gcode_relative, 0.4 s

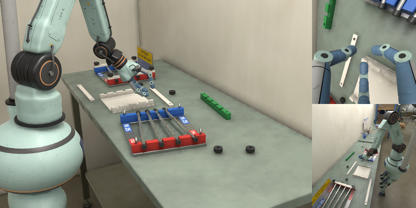R 435 142 93, 61 -19 -77, -73 25 -64, 32, tips 0 -24 147, 21 12 146, -21 12 147. Base. Camera -149 -1250 623, 38 85 -37, 91 -42 -4

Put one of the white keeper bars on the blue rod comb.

G91 G1 X-25.8 Y55.3 Z-0.7 A-1.6 B7.3 C27.2 S34.6
M100 (thumb) 0.0 -1.2 0.5
M100 (index) 0.9 1.0 0.0
M100 (middle) -1.2 1.1 0.5
